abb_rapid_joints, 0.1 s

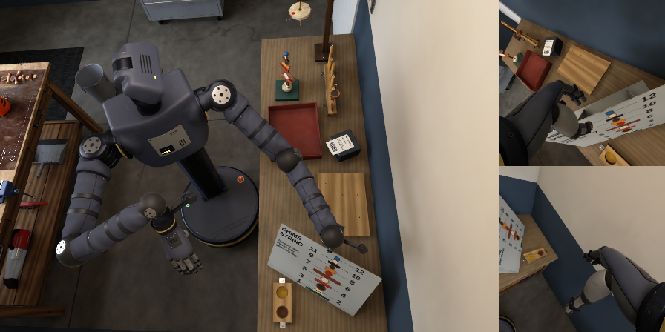R joints 93 31 -67 116 -115 105 -104, 497 -75 1363, 0 0 -100, 100 0 0, 96, tips 15 -12 123, 21 106 124, 4 106 125, -13 107 122, -28 104 102. L joints 58 24 -30 48 27 -108 132, 644 365 1082, 24 -29 -93, 60 -70 38, 42, tips 15 -18 124, 24 -75 125, 7 -76 125, -10 -40 66, -21 -39 60. Torso joints 924. Camera 783 125 2424, -39 7 -92, 43 90 -12
T_ROB_R: MoveAbsJ [92.7,30.7,-67.3,115.8,-115.3,105.0,-104.2], vmax, fine, tool0;
T_ROB_R: g_MoveTo 96.0;
T_ROB_R: Set_thumb [14.9,-12.0,123.1];
T_ROB_R: Set_index [21.1,105.6,124.2];
T_ROB_R: Set_middle [3.9,106.2,125.3];
T_ROB_R: Set_ring [-12.5,106.7,121.6];
T_ROB_R: Set_little [-28.1,104.4,102.2];
T_ROB_L: MoveAbsJ [57.7,23.8,-30.2,48.2,27.1,-108.2,132.3], vmax, fine, tool0;
T_ROB_L: g_MoveTo 42.2;
T_ROB_L: Set_thumb [14.6,-18.2,124.1];
T_ROB_L: Set_index [24.2,-74.9,124.9];
T_ROB_L: Set_middle [6.6,-75.8,125.0];
T_ROB_L: Set_ring [-10.3,-39.9,66.3];
T_ROB_L: Set_little [-21.2,-39.3,59.8];
Set_torso [923.5];

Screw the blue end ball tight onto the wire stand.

T_ROB_R: MoveAbsJ [92.7,30.8,-67.3,115.8,-115.3,104.9,-104.3], vmax, fine, tool0;
T_ROB_L: MoveAbsJ [58.7,21.4,-30.8,42.7,26.1,-104.7,132.3], vmax, fine, tool0;
T_ROB_L: g_MoveTo 33.5;
T_ROB_L: Set_thumb [14.6,-23.0,124.1];
T_ROB_L: Set_index [24.2,-70.9,124.9];
T_ROB_L: Set_middle [6.6,-71.8,124.9];
T_ROB_L: Set_ring [-10.4,-40.0,66.5];
T_ROB_L: Set_little [-20.9,-38.6,59.2];
